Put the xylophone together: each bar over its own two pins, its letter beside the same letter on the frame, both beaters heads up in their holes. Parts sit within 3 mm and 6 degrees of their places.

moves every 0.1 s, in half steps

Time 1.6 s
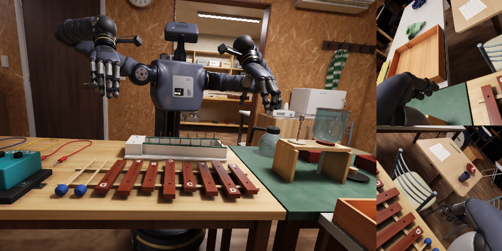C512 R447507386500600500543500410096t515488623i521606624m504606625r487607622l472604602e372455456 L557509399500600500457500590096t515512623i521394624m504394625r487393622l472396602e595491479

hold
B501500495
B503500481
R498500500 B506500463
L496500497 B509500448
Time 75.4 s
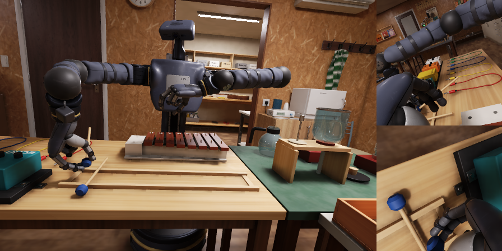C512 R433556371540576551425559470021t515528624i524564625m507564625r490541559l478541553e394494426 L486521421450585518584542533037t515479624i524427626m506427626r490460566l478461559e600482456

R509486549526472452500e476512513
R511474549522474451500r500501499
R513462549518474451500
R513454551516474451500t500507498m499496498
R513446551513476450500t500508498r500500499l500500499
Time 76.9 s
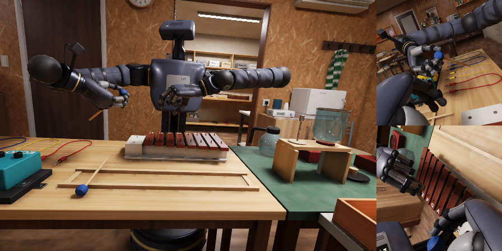C512 R445507416531494595570568481021t515529624i523564626m506564625r490543556l478542551e372503444 L486521421450585518584542533037t515479624i524427626m506427626r490460566l478461559e600482456

R515444552489490449500e481506523
R515450550487490451500
R515458550487492451500
R515466552485494451500
R515474550486494453500e494532519
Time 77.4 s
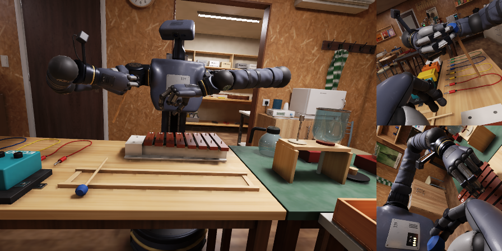C512 R448494431520495598595526482021t515529624i523564626m506564625r490543556l478542551e368506450 L486521421450585518584542533037t515479624i524427626m506427626r490460566l478461559e600482456

R512482547486494457500t499508498i500497499e504550516
R509496537487496465500e506552515
R507510523491498479500t499505499i500498499m501497499e506542513
R504526512497500490500r500499501l501499501e506534511
R501540504499500496500e506528511
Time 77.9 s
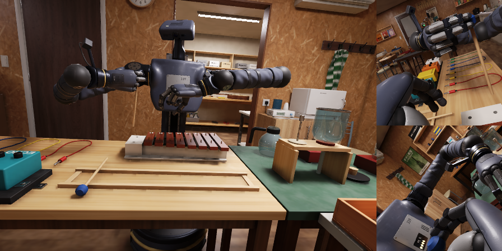C512 R450494439516500599599499484021t514528624i524563625m506565625r490543556l478542551e369517454 L486521421450585518584542533037t515479624i524427626m506427626r490460566l478461559e600482456

R500536502i500499500l500499502
hold
hold
hold
R500500500
R500500500500500498500
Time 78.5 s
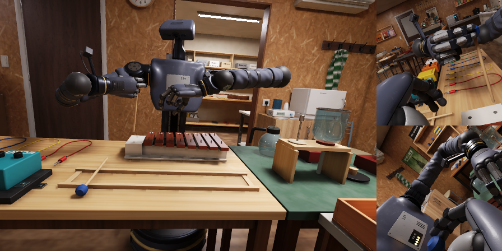C512 R450499439516500599599498484021t514528624i524564625m507565625r490542557l478541553e369519455 L486521421450585518584542533037t515479624i524427626m506427626r490460566l478461559e600482456

R500500500497500496500
R500500500497500494500
hold
R500502498499500496500e506516501
R500504498499500496500e510520501
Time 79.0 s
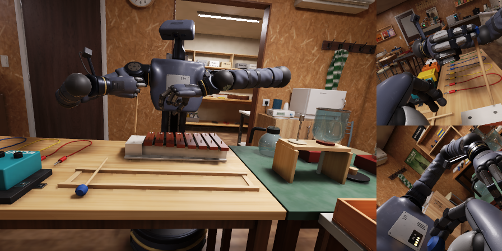C512 R450499439516500599599494484021t514528624i524564625m507565625r490542557l478541553e370521455 L486521421450585518584542533037t515479624i524427626m506427626r490460566l478461559e600482456

R500504500e508516501
Re504508501
R500502502t501506498m499497499r500500501l501500500
hold
hold
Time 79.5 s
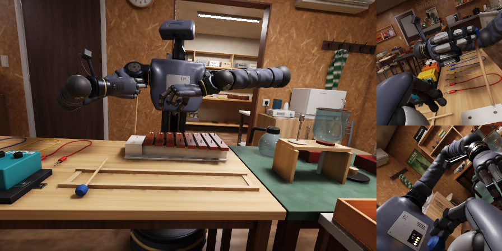C512 R450500439516500599599493484021t515529624i524564625m506565625r490542558l478541553e371524455 L486521421450585518584542533037t515479624i524427626m506427626r490460566l478461559e600482456

R500498500500500498500
R500496500499500496500
R500496500499500494500
R500498500499500494500e508514501
R500500500e510520503
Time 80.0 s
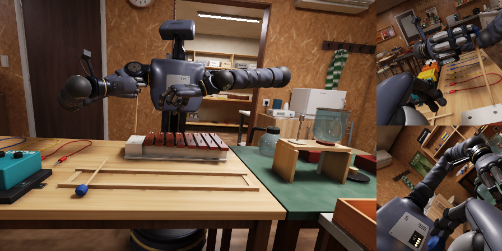C512 R450499439516500599598489484021t515529624i524564625m506565625r490542558l479541553e372525455 L486521421450585518584542533037t515479624i524427626m506427626r490460566l478461559e600482456

R500504500e508516503
Re504508501
hold
hold
R500498502500500498500
R500498502499500496500
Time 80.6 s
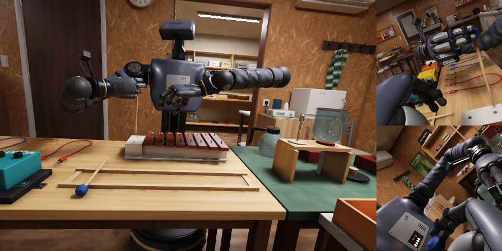C512 R450500439516500599598488484021t515529624i524564625m506565625r490542558l479541553e373527456 L486521421450585518584542533037t515479624i524427626m506427626r490460566l478461559e600482456

R498496502499500496500
R498496500499500494500
R500500500
R500504500
hold
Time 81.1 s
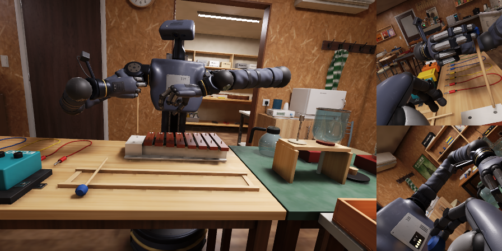C512 R450500439516500599598485484021t515529624i524564625m506565625r490542558l479541553e374528456 L486521421450585518584542533037t515479624i524427626m506427626r490460566l478461559e600482456

Rt500505499i499498499
hold
hold
R500506500
R500510502498500500500
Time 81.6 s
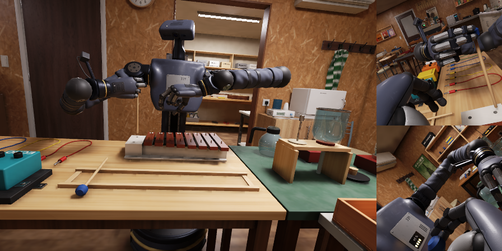C512 R450500439516500599598485484021t515529624i523564625m506565625r490542558l479541553e374528456 L486521421450585518584542533037t515479624i524427626m506427626r490460566l478461559e600482456

R500512502
R500512500
R500512500
R500512500
R500512500
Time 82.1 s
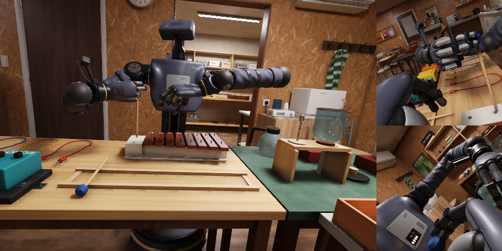C512 R450504440516501599598485485021t515529624i523564625m506565625r490542558l479541553e374530457 L486521421450585518584542533037t515479624i524427626m506427626r490460566l478461559e600482456

R500510500
R500508500
Rt499506499i500496499m500496499
Ri499494499r499500499l500501499
Rt498507498r499501498
Rl500501498
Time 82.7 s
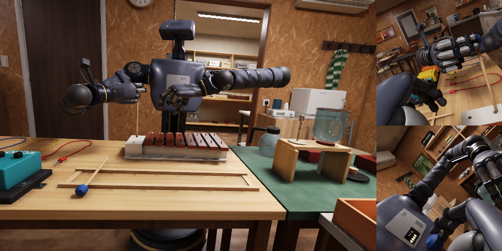C512 R450505440516501599598485485021t516529624i524565626m506564625r490543557l478542552e374530457 L486521421450585518584542533037t515479624i524427626m506427626r490460566l478461559e600482456

R500494500
R500486500
R500476500t499506499
R500472502t501505500i499497499m501498500l500500501
R500482502r500499501l501499501
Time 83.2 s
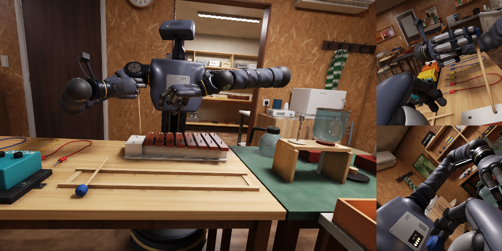C512 R450500440516501599598485485021t513528624i524564625m506564626r490543556l478542551e374529456 L486521421450585518584542533037t515479624i524427626m506427626r490460566l478461559e600482456

R500494500t501506499
Rr500499501l501499501
hold
hold
R502500500500500502500
R502498500499500504500
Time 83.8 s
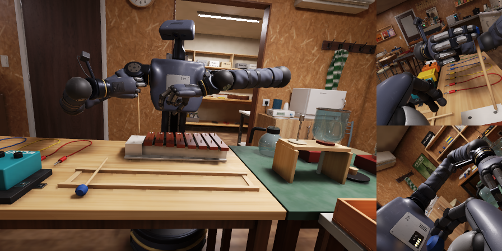C512 R450500440516501599598485485022t514528624i523564625m507564626r490542558l479541553e374528456 L486521421450585518584542533037t515479624i524427626m506427626r490460566l478461559e600482456

R502498500497500504500
R502498500497500506500
R502502500t502506498i500497499r500500501
R500504500
hold
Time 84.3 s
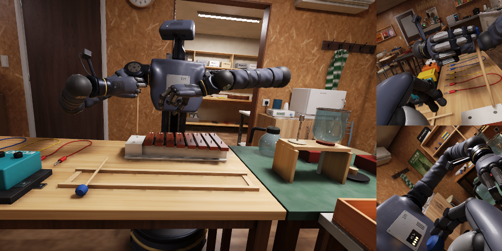C512 R450500439516503599598489485021t515528624i524564625m507564626r490542558l479541553e374527455 L486521421450585518584542533037t515479624i524427626m506427626r490460566l478461559e600482456

hold
hold
hold
R500498502500500498500
R498498502499500496500
R498498502497500496500t501505499m499497498
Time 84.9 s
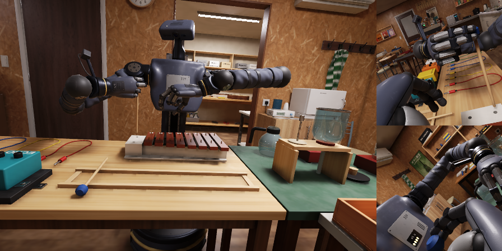C512 R450500440516503599598487485021t515528624i524564625m507564626r490542559l479541553e374528455 L486521421450585518584542533037t515479624i524427626m506427626r490460566l478461559e600482456

R500500500
R500504500
hold
hold
hold
R500500500502500498500m500498500l500500501
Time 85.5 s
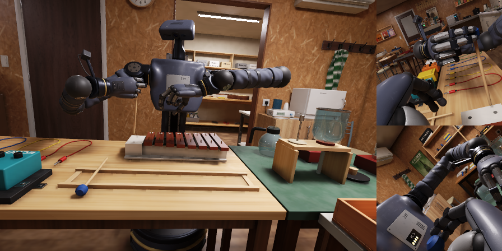C512 R450501440516504599598486485021t515528624i524564625m506564625r490542559l479541553e374528456 L486521421450585518584542533037t515479624i524427626m506427626r490460566l478461559e600482456

Rt500504500m500499500
R502498500501500496500i500498500r500500501
R502496502503500496500l501500501
R500496502503500496500r500500501
R500498500503500494500
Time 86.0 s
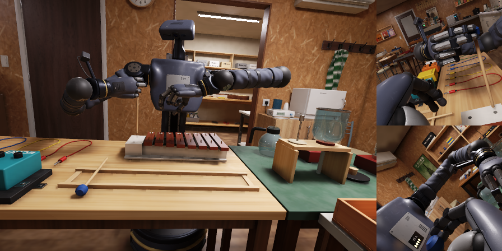C512 R450500440516501599597483484022t515528625i524564626m506564625r490542560l479540554e374529456 L486521421450585518584542533037t515479624i524427626m506427626r490460566l478461559e600482456

R500502500
R500504500
R500504500
hold
hold
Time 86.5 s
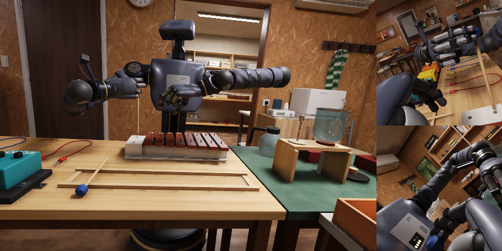C512 R450501440516500599597481484022t515528625i524564626m506564625r490542560l479540554e374530456 L486521421450585518584542533037t515479624i524427626m506427626r490460566l478461559e600482456

hold
R500498502
R500496502500500502500
R500496500501500504500
R500496500
R500500500
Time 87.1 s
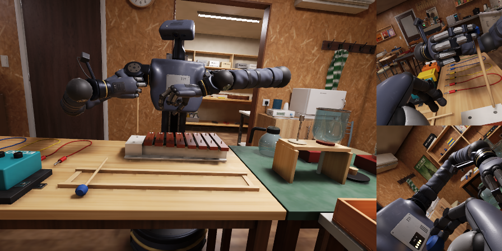C512 R450500440516500599597483484022t515528625i524564626m506564625r490542560l479540554e374529456 L486521421450585518584542533037t515479624i524427626m506427626r490460566l478461559e600482456

R500504500
hold
hold
hold
R500506500
R498510500
